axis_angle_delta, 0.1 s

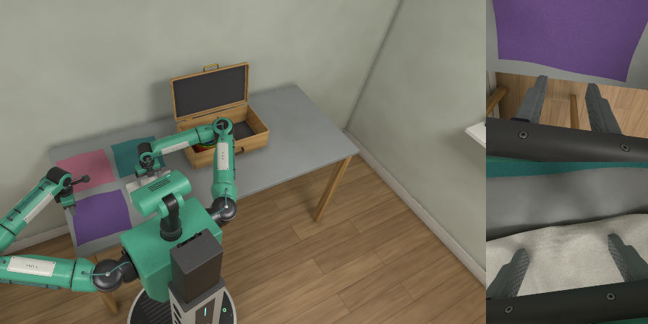R 519 -132 820, 0 0 -100, -13 -99 0, 91. L 484 241 918, 0 -1 -100, -98 20 0, 44. Base. Camera -577 311 2293, 48 -46 -75, -60 -79 11

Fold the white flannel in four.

right position: 0.0 -0.1 -0.3; gripper: 8.8
left position: 0.0 0.0 0.0
base: 0.0 0.0 0.0
